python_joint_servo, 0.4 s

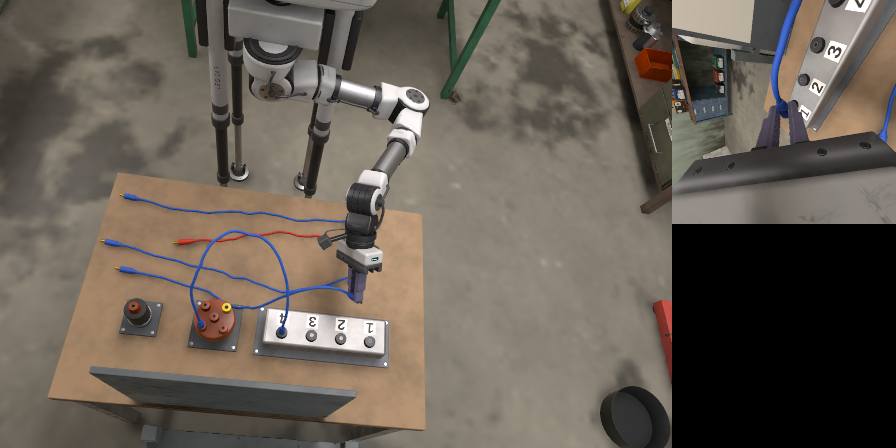R joints -98 80 82 124 119 64 -151, 719 258 191, 71 9 -70, -57 -49 -65, 13. Torso joints 649. Base. Camera 1092 66 1256, -45 11 -88, -7 98 16
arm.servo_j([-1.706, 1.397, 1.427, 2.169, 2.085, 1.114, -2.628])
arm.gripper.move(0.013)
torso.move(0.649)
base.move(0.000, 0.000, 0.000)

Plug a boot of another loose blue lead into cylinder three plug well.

arm.servo_j([-1.582, 1.193, 1.396, 1.985, 1.818, 1.016, -2.734])
arm.gripper.move(0.000)
